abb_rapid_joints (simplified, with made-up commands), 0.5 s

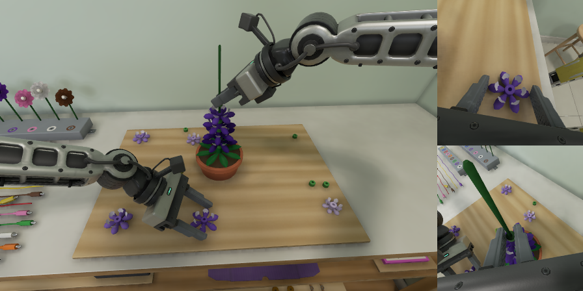R joints 111 50 -110 107 -82 35 4, 523 -99 227, 46 58 -67, 79 -62 0, 14. L joints 91 26 -124 99 -32 29 -85, 362 -29 28, -24 -70 -67, -95 32 0, 65. Torso joints 340. Base. Head -11 42. Camera 122 -16 460, 73 -14 -67, -19 -98 0
T_ROB_R: MoveAbsJ [110.9,50.5,-110.2,107.5,-81.5,34.6,3.7], v10, fine, tool0;
T_ROB_R: g_MoveTo 14.2;
T_ROB_L: MoveAbsJ [91.2,26.5,-124.4,98.6,-31.6,29.3,-85.2], v10, fine, tool0;
T_ROB_L: g_MoveTo 64.8;
Set_torso [340.2];
Set_base [0.0,0.0,0.0];
Set_head [-11.1,42.0];

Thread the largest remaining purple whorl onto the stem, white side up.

T_ROB_R: MoveAbsJ [109.4,50.4,-111.1,107.7,-83.5,32.9,4.4], v30, fine, tool0;
T_ROB_R: g_MoveTo 29.2;
T_ROB_L: MoveAbsJ [97.5,27.5,-124.8,102.1,-29.5,29.9,-82.2], v80, fine, tool0;
T_ROB_L: g_MoveTo 62.9;
Set_torso [342.0];
Set_base [0.0,0.1,0.0];
